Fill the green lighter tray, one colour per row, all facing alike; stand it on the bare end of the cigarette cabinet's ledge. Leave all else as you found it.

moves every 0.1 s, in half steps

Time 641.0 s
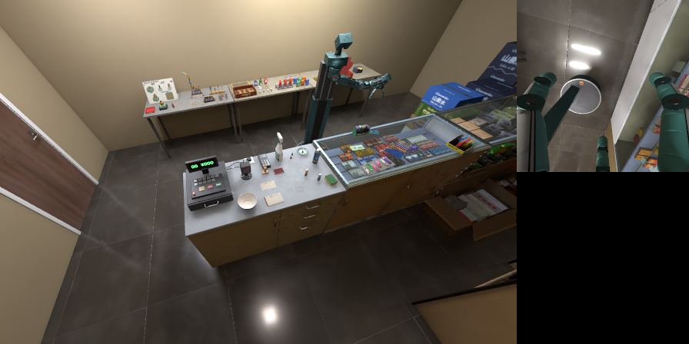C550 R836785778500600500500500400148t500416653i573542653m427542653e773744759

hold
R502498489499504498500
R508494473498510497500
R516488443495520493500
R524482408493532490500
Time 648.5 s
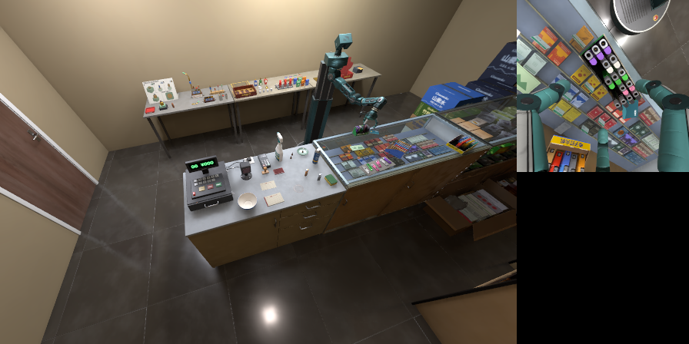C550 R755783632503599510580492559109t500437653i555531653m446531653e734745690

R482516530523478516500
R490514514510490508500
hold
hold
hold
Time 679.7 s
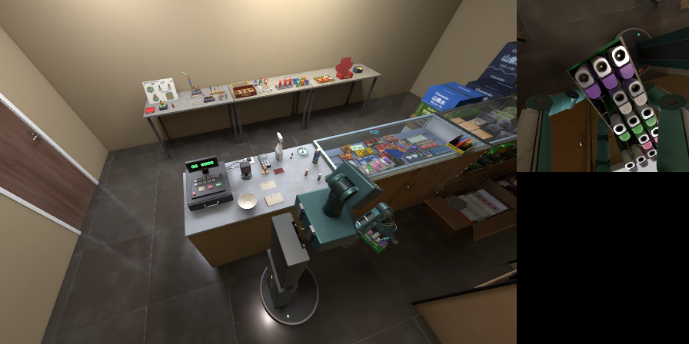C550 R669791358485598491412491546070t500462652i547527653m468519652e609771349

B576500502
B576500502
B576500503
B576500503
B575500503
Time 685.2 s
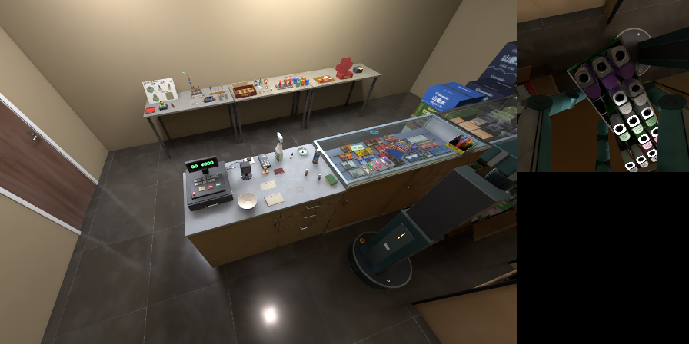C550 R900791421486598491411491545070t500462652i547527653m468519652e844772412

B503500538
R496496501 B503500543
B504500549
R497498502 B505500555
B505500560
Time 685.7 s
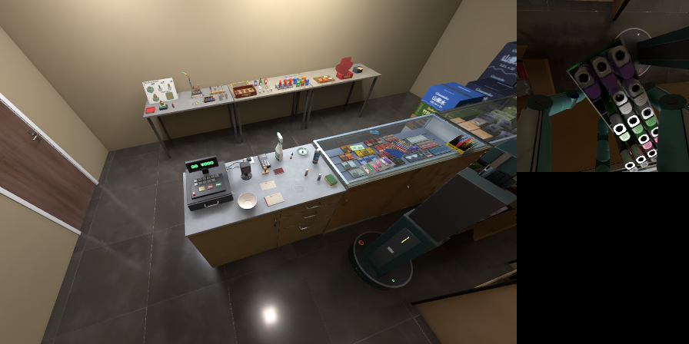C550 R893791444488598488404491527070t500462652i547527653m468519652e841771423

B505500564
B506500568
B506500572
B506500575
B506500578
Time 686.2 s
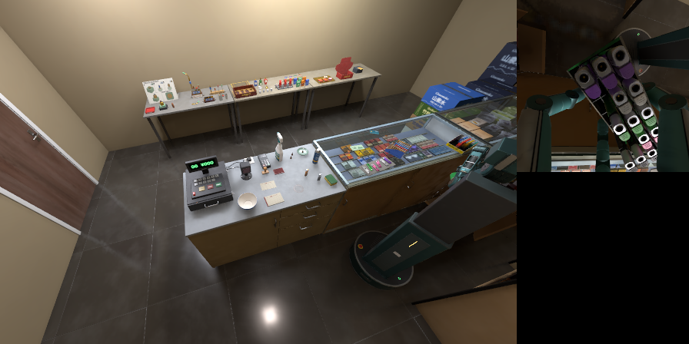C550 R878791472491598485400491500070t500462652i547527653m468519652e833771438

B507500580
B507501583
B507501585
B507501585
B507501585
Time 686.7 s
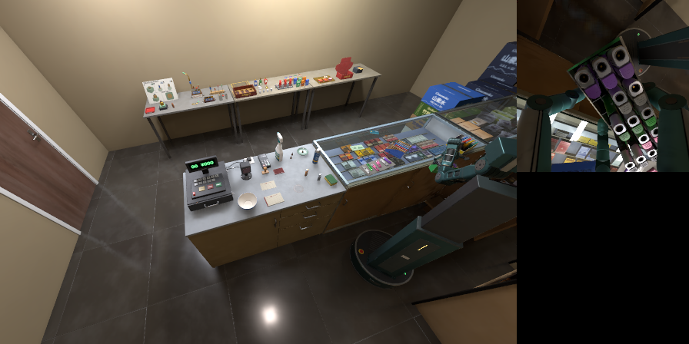C550 R854791496496598483404491472070t500462652i547527653m468519652e819771452

B507501585
B507501585
B507501584
B507500582
B507500579
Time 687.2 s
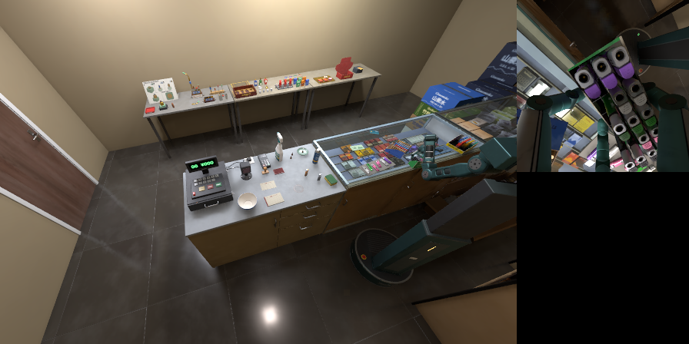C550 R820791514501598482418491444070t500462652i547527653m468519652e801771461

B507500577
B506500574
B506500571
B505500567
B505500563
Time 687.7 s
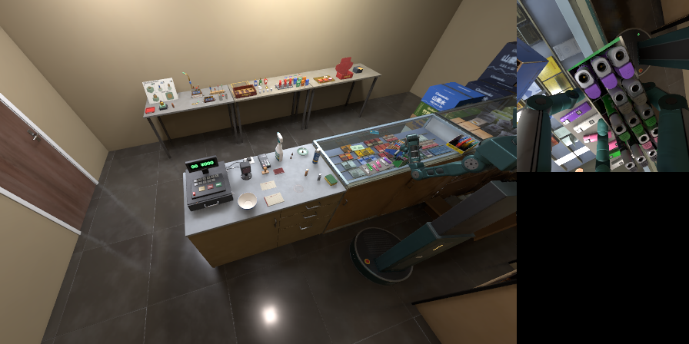C550 R785791520507598484438491422070t500462652i547527653m468519652e784771464

B505500558
B505500552
B504500547
B503500542
R502498499 B503500536
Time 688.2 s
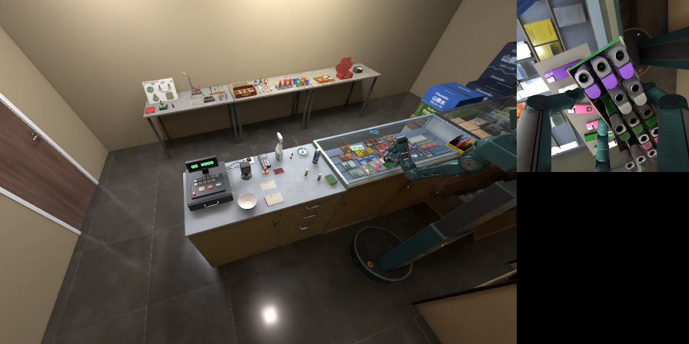C550 R763791518509598485454491412070t500462652i547527653m468519652e772771463

B503500530
B502500524
B501500518
R503498501 B501500511
hold
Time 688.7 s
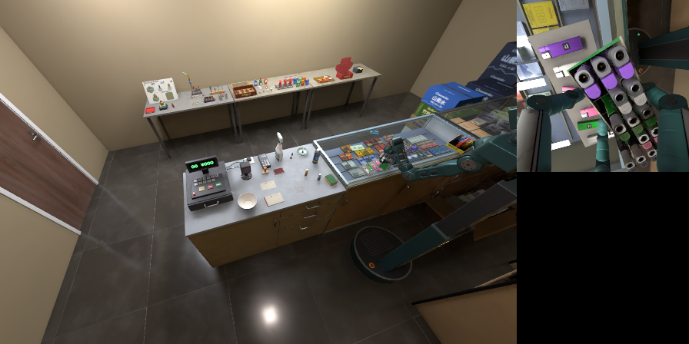C550 R755791517511598486460491409070t500462652i547527653m468519652e767772462

hold
hold
R498498504500504500500 B500500500
R494500512500512500500
R485500525500522500500
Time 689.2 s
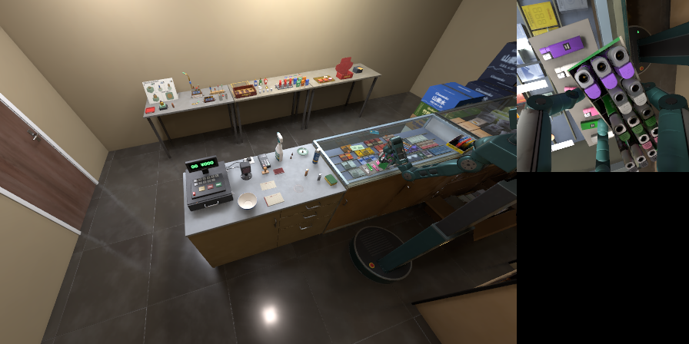C550 R754791518510598486457491410070t500462652i547527653m468519652e766771463

R477502538500532500500
R469502553500540500500
R464502564500546500500
R461502563500548500500
R459504557500548500500
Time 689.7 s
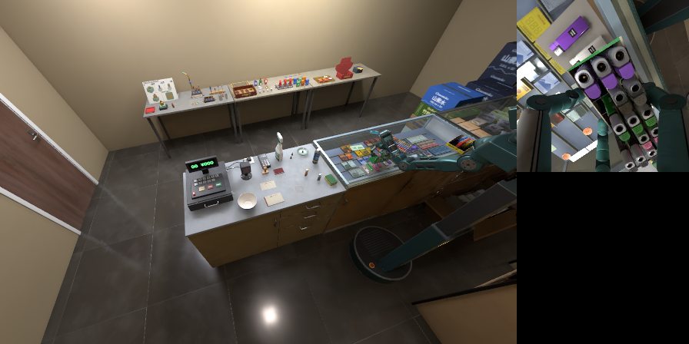C550 R744792534503598482423491437070t500462652i547527653m468519652e759759476

R461504549500548500500
R464504542503548501500
R467502533503548501500
R467502526501548502500
R469500522502548503500
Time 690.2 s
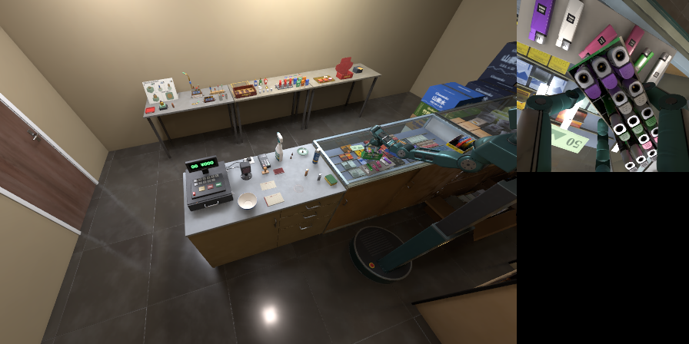C550 R734793543495599484403491477070t500462652i547527653m468519652e752739489

R468496520508548504500
R468492520513546508500
R465488519516544513500
R463488523517542517500
R462488526517542517500
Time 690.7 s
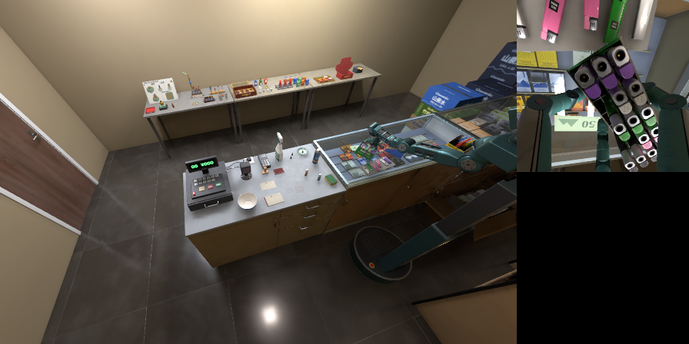C550 R725792549482598500402483513070t500462652i547527653m468519652e749729493

R465492519513542518500
R465498509507544517500
R467502498499546516500
R470504492495546513500
R470504489492546513500
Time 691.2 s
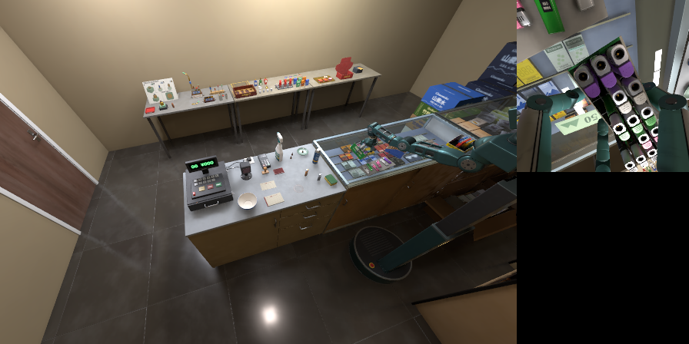C550 R715792551472595515422468554070t500462652i547527653m468519652e749726494

R469504487492546513500
R469504487492546513500
R468506486492546513500
R466508487492546513500
R465510485492546513500
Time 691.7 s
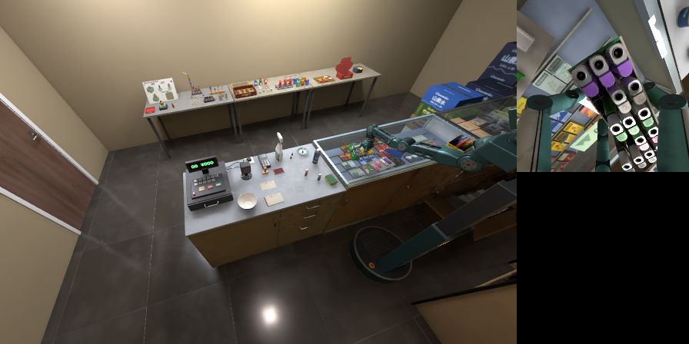C550 R707794548469593520453466581070t500462652i547527653m468519652e748727493

R468508481491546511500
R470510477490546510500
R480512470485544503500
R487514463478540496500
R488514457477540494500
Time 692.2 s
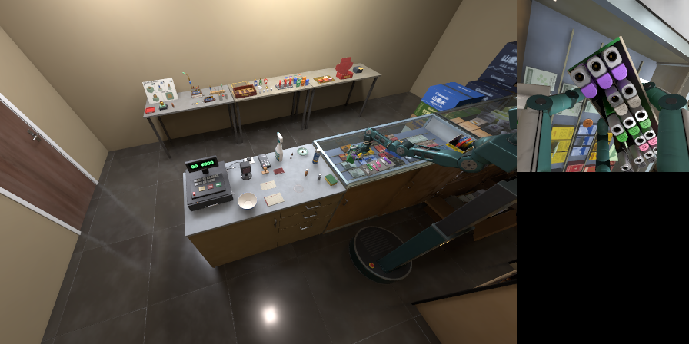C550 R699798540476595519496479598070t500462652i547527653m468519652e747733490

R486514459481544494500
R485514461483546493500
R482510464485546493500
R479510466489546495500
R476512473496544498500
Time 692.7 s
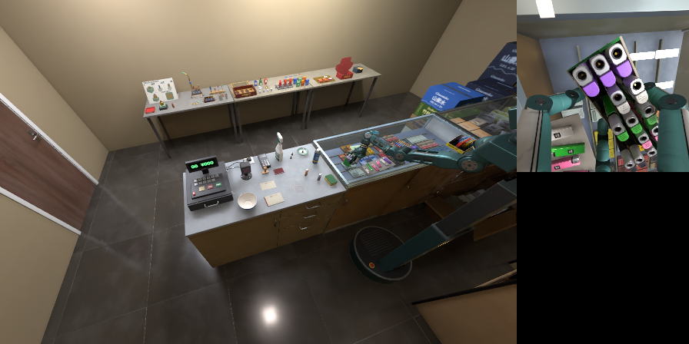C550 R695801530489598514537491593070t500462652i547527653m468519652e745740485

R484516477499532498500
R495520482500520500500
R499518491
R501512497
R501506502501500502500
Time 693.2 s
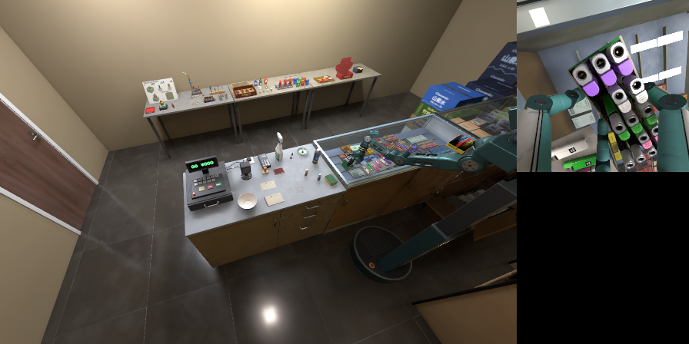C550 R693806527491598515548491587070t500462652i547527653m468519652e746747480

hold
hold
R500504500500500500500t500505499
Rt500497500i490494499m500500501
Rt500482502i502501501m485509502
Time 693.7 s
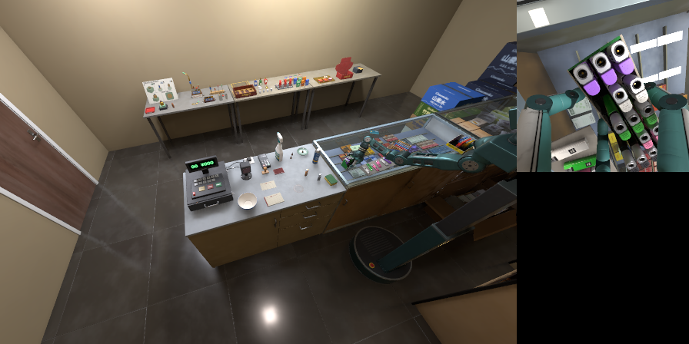C550 R693806527491598515549491587071t500461652i547527653m467519652e746747480

Rt500471501i511506500m474515501
Rt500473500i512507500m474515500
Rt500485499i510506499m484509499
Ri504502499
Rm499501499
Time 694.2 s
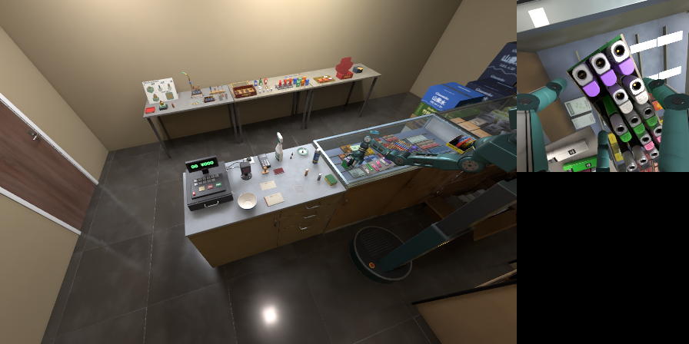C550 R693806527491598515549491587120t500432652i559534652m441534653e746747480

hold
hold
hold
hold
hold
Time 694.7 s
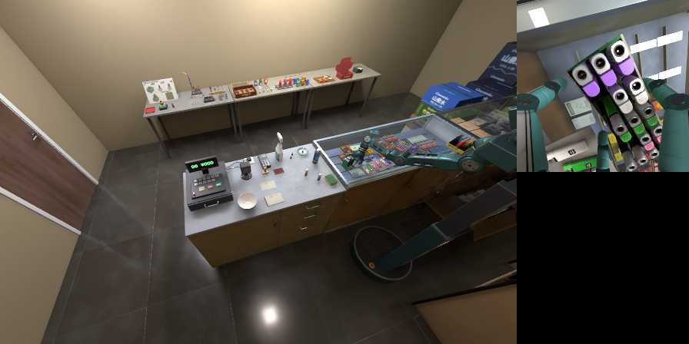C550 R693806527491598515549491587120t500432652i559534652m441534652e746747480

R500478500505500504500
R499456503512500506500
R500442500517500510500
R500432500521500512500
R502428499524500513500
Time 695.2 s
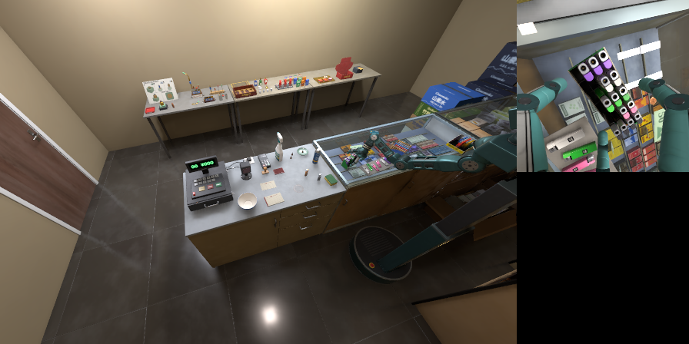C550 R693794527484595527550485585120t500432652i559534652m441534652e749754476

R502430499524500513500
R501438497518500512500
R500450500514500510500
R500472500509500506500
hold
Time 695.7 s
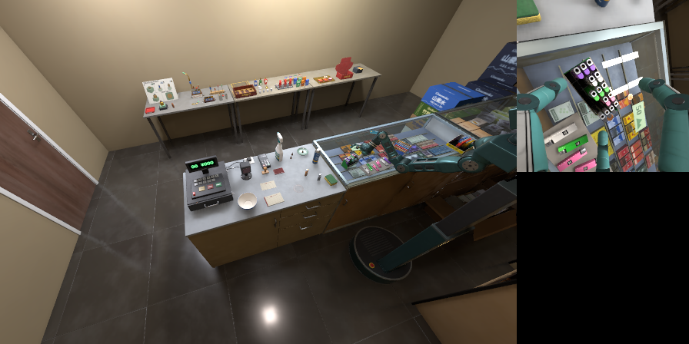C550 R693779527474587541551476582120t500432652i559534652m441534652e751758472

hold
hold
R512498511496510498500t500507500i495497500m506497500
R528496520489522495500t500512500i490494500m511494500
R553494531479538495500t500512500i489494500m511493500
R575492538471554493500i489494500m511494500
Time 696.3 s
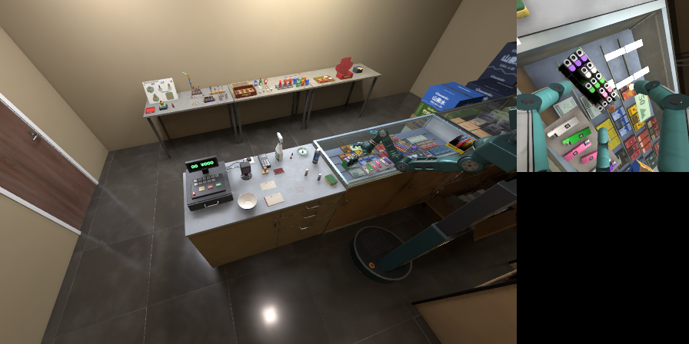C550 R699779531483591537564481575100t500442652i551529652m450529652e752756475

R589490541465566492500t500504500i489494500m511494500
R593490536463570492500t500503500i489494500m511494500
R593498526463570492500t500505500i490494500m511494500
R592504517462570490500t500507500i490494500m510494500
R589516506459570490500t500511500i490494500m510494500
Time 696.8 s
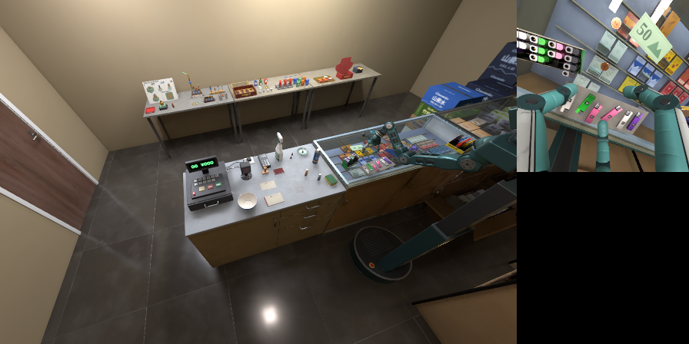C550 R725778538506600506596493526072t500449652i536521652m465520652e761750486

R587526499457568491500t500512500i490494500m510494500
R585538492456566489500t500512500i490494500m509495500
R581546488456566489500t500512500i496498500m504498500
R574552483457562491500t500512500i496498500m503498500
R562554481462554490500t500503499i496497499m504498499
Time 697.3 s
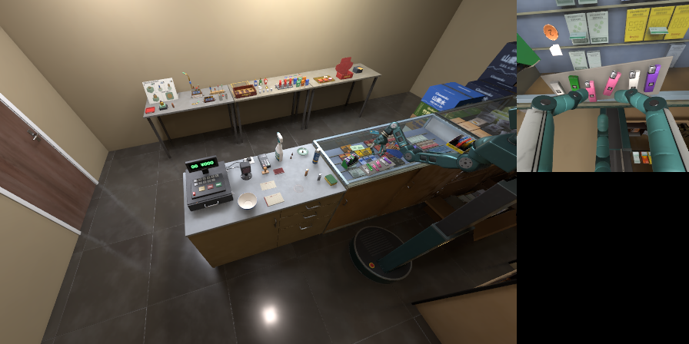C550 R745787535506593465595484473045t500466652i525515652m475514652e773750490

R539548485477534494500t500508497i485491495m515491495
R514538493491514497500t500503500i499500500m501500500
R502522499t500508498i494497497m506497497
Rt500498502i507504503m493504503
Rt500499501i505503502m495503502
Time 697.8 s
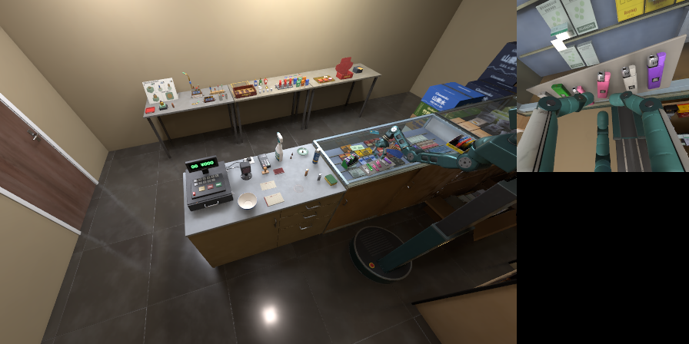C550 R752797533500586450587475457027t500475651i518510650m482510650e777751489

hold
R502502499
R502510499500502500500
R502520499500504500500
R503536498500504500500
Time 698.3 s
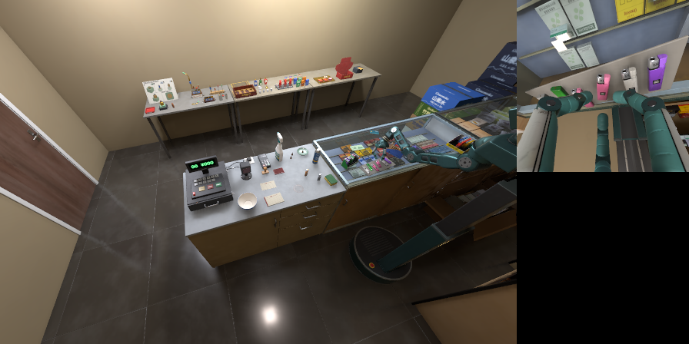C550 R752799533500587450586475456037t500473652i523513652m477513652e777752489

R506546498500504500500
R504540499
R501528502
R500516500
hold
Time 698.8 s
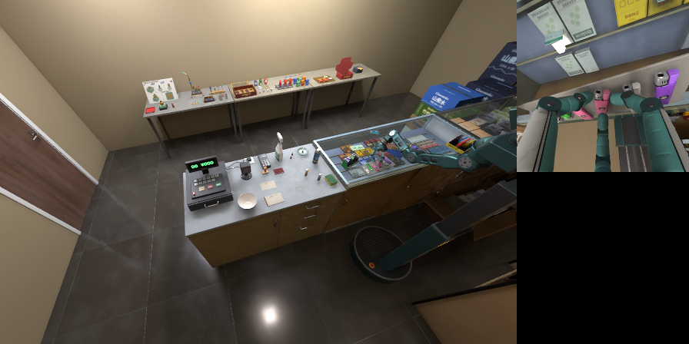C550 R753807532499587450585475454033t500474652i519511651m477513652e778753488

Ri506503502
Ri506504502
Rt500499501i507504503
Ri508505503
R502508499498500501500i509505503
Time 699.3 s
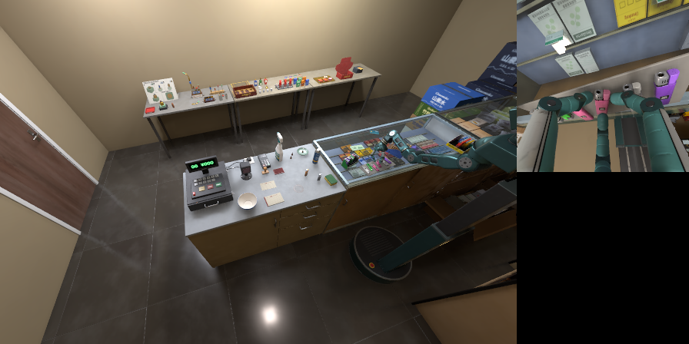C550 R753807532499587451585475454033t500474652i519511651m477513652e778753488

Ri509505503
R502506499t500498501i510506503
Ri511506503
hold
Ri512507504
Rt500502500i504503502m502499500
R503508501t500505500i499499501m504498500
Ri498499501
